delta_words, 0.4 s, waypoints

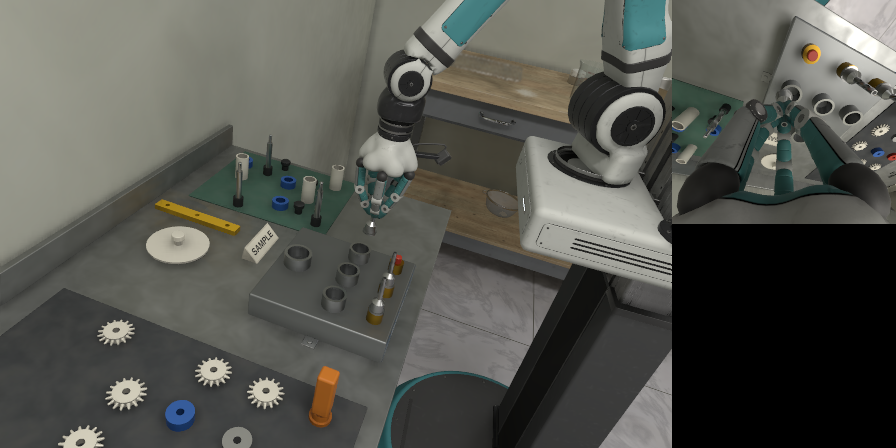R 148 475 804, -1 100 1, -77 0 -63, 3, tips 0 -9 147, 8 -2 150, 6 8 148, -6 8 148, -9 -2 149. Base. Camera 638, 8 54 84, 99 -15 0

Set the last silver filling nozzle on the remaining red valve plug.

R right 54 down 12 near 39 tipaway 0 close 3t500509495i480508488m487485488r511485488l520507487 B500501500
